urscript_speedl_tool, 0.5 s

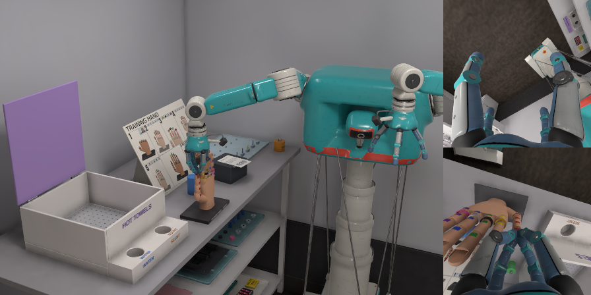R -78 739 1710, 0 100 -1, -83 0 -56, 0, tips 0 -7 123, 6 0 123, 0 7 123, -5 0 123. L 495 573 1452, 0 100 0, -93 0 36, 126, tips 0 73 123, 73 0 123, 0 -73 123, -73 0 123. Base. Camera 921, 0 36 93, 100 0 0

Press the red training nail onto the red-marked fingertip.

speedl(in_tool([-0.001, -0.001, -0.011, 0.00, 0.00, 0.00]), a=5) # right
rq_move(255) # right
set_thumb([0.000, -0.001, 0.001]) # right
set_index([0.002, 0.000, 0.004]) # right
set_middle([0.000, 0.003, 0.003]) # right
set_ring([-0.002, 0.000, 0.004]) # right
speedl(in_tool([0.000, 0.000, 0.000, 0.00, 0.00, 0.00]), a=5) # left
rq_move(0) # left
set_thumb([0.000, 0.000, 0.000]) # left
set_index([0.000, 0.000, 0.000]) # left
set_middle([0.000, 0.000, 0.000]) # left
set_ring([0.000, 0.000, 0.000]) # left
set_base([0.000, 0.000, 0.000])
